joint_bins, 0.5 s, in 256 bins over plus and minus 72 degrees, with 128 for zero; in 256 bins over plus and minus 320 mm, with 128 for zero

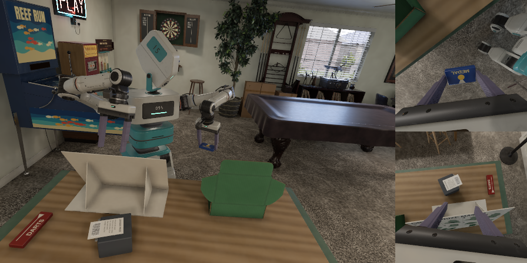R joints 137 46 -115 83 -77 104 80, 502 -366 1151, 16 -23 -96, -78 -63 2, 84. L joints 117 32 -106 101 -67 101 4, 408 189 996, -14 24 -96, -87 -50 0, 89. Torso joints 325. Base. Camera 1278 -554 1548, -74 56 -38, 57 82 9

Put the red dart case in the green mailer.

131 145 124 106 123 135 83 161 128 128 128 128 128 128 128 158 128 128 128 128
